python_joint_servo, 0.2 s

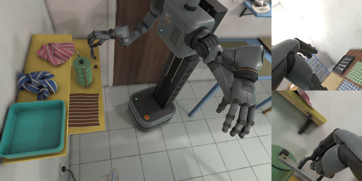R joints -6 27 -27 126 -38 -57 59, 548 -214 269, 61 -14 -78, 76 -15 63, 2, tips 17 37 123, 24 55 125, 6 55 124, -13 55 121. L joints -14 63 61 135 40 -97 39, 357 578 579, 36 35 -86, -61 -61 -50, 96, tips 17 13 122, 29 -106 123, 6 -107 125, -18 -107 121. Torso joints 717. Base. Camera 768 619 1026, -36 -45 -82, -88 45 14
right.servo_j([-0.106, 0.479, -0.469, 2.196, -0.667, -0.988, 1.025])
right.gripper.move(0.002)
right.move_thumb(0.017, 0.037, 0.123)
right.move_index(0.024, 0.055, 0.125)
right.move_middle(0.006, 0.055, 0.124)
right.move_ring(-0.013, 0.055, 0.121)
left.servo_j([-0.250, 1.098, 1.066, 2.352, 0.701, -1.699, 0.676])
left.gripper.move(0.096)
left.move_thumb(0.017, 0.013, 0.122)
left.move_index(0.029, -0.106, 0.123)
left.move_middle(0.006, -0.107, 0.125)
left.move_ring(-0.018, -0.107, 0.121)
torso.move(0.717)
base.move(0.000, 0.000, 0.000)

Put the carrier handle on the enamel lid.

right.servo_j([-0.047, 0.508, -0.493, 2.205, -0.572, -0.964, 0.972])
right.gripper.move(0.000)
right.move_thumb(0.020, 0.064, 0.111)
right.move_index(0.023, 0.037, 0.117)
right.move_middle(0.006, 0.049, 0.120)
right.move_ring(-0.013, 0.051, 0.119)
left.servo_j([-0.250, 1.098, 1.067, 2.352, 0.701, -1.700, 0.676])
